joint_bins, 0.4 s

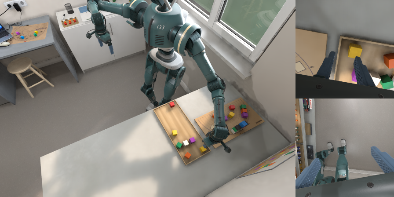R joints 103 62 -87 127 -76 98 -114, 348 -229 355, 0 0 -100, 0 -100 0, 110. L joints 0 52 22 65 47 -91 34, 312 653 75, -1 0 -100, 92 -39 -1, 42. Torso joints 484. Base. Camera 763 606 1050, -37 -40 -83, -70 72 -3

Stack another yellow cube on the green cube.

128 128 128 128 128 128 128 255 150 123 112 111 121 135 133 97 128 128 128 128
